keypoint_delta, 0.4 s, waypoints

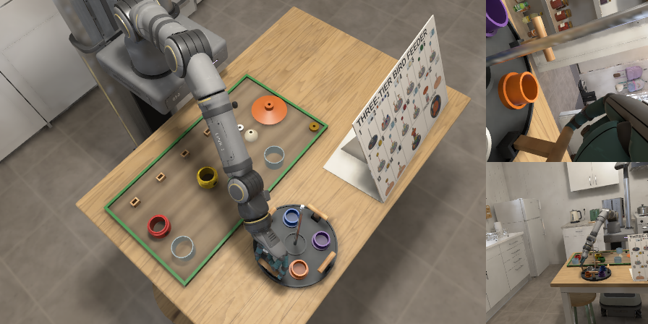R 2 924 207, -21 88 -42, 74 -14 -66, 38, tips 13 5 104, 13 73 105, 5 38 53. Base. Camera 1001, -6 88 47, 100 7 0

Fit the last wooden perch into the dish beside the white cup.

R529516514468469472447482493t501509500i500492500m500500500 B500500500
